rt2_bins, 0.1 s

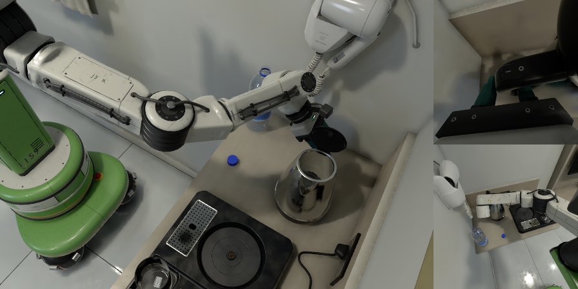R 962 369 137, 73 7 -68, 6 -100 -4, 42. Camera 994 -249 936, -30 47 -83, 84 54 0

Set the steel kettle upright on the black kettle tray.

0 128 128 128 128 128 128 250
